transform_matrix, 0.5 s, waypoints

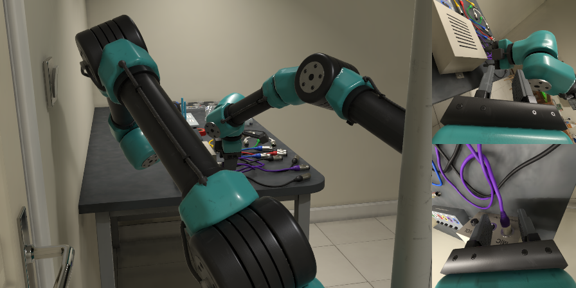R 877 0 68, 42 -4 -91, -91 6 -42, 50. L 771 133 170, 62 -78 -10, -56 -52 64, 36. Camera -555 403 535, 93 -24 -27, -25 -97 -2
right matrix: -0.067 -0.905 0.419 0.877 -0.998 0.057 -0.035 0.000 0.008 -0.421 -0.907 0.068; gripper: 0.050
left matrix: 0.552 -0.562 0.616 0.771 0.339 -0.523 -0.782 0.133 0.762 0.640 -0.098 0.170; gripper: 0.036

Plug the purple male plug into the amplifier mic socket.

right matrix: -0.063 -0.905 0.420 0.850 -0.998 0.053 -0.036 -0.045 0.011 -0.421 -0.907 0.140
left matrix: 0.550 -0.563 0.617 0.771 0.341 -0.523 -0.781 0.133 0.762 0.640 -0.096 0.170
